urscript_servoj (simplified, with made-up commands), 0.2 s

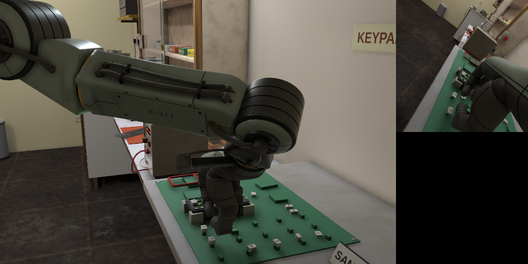R joints 22 13 69 39 -105 -118, 467 -25 36, -3 13 -99, -15 98 14, 6, tips 22 38 129, 24 75 130, 8 52 89, -13 48 79. Torso joints 826. Base. Camera 397 -592 342, 7 96 -26, 100 -8 -1
servoj([0.3828, 0.2350, 1.1957, 0.6764, -1.8347, -2.0618])
rq_move(242)
set_thumb([0.022, 0.038, 0.129])
set_index([0.024, 0.075, 0.130])
set_middle([0.008, 0.052, 0.089])
set_ring([-0.013, 0.048, 0.079])
set_torso([0.826])
set_base([0.000, 0.000, 0.0000])

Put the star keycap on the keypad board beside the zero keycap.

servoj([0.4052, 0.2561, 1.1517, 0.6633, -1.8279, -2.0986])
set_thumb([0.022, 0.039, 0.129])
set_index([0.023, 0.075, 0.131])
set_ring([-0.013, 0.048, 0.080])
set_base([0.000, 0.000, -0.0001])
